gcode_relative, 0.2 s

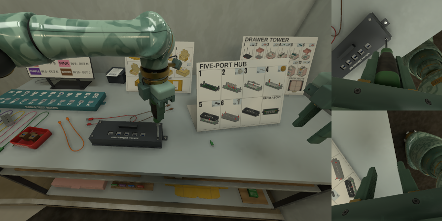R 377 -322 232, 0 0 -100, -100 0 0, 38. L 462 44 192, 1 1 -100, -80 -60 -1, 29. Base. Camera 175 4 466, 74 4 -68, 5 -100 0

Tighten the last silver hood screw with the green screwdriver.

T2 G91 G1 X-0.6 Y0.2 Z-0.1 A0.5 B0.1 C-25.2 S19.0
